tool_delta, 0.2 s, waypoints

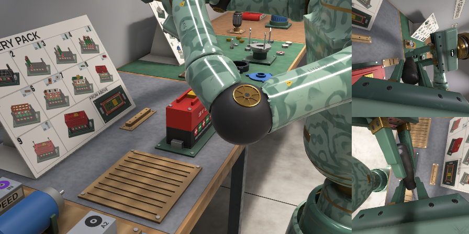R 27 220 986, -3 91 -42, -100 0 7, 27. L 24 200 948, 5 47 88, 53 -76 38, 33. Base. Camera 467, 0 42 91, 100 0 0

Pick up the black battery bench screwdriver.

R499501500500499499515 L500499499500500500490 B500500500
